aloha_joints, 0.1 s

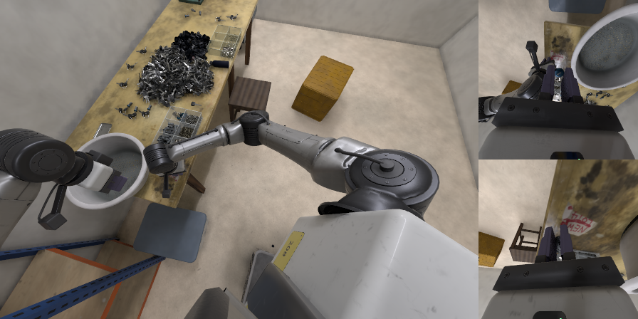R joints 53 17 -70 90 50 -97 103, 515 -39 794, 8 -5 -100, 62 79 1, 11. L joints 89 28 -84 100 93 -95 1, 510 82 1012, -5 -2 -100, 94 33 -5, 15. Torso joints 299. Camera 195 -44 1422, 23 -28 -93, -78 -62 0
[1.555, 0.489, -1.472, 1.739, 1.622, -1.663, 0.017, 0.16, 0.933, 0.297, -1.224, 1.579, 0.870, -1.693, 1.793, 0.11, 0.299]

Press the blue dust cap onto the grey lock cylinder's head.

[1.531, 0.452, -1.464, 1.645, 1.678, -1.677, -0.032, 0.00, 0.969, 0.283, -1.289, 1.649, 0.763, -1.722, 1.806, 0.01, 0.299]
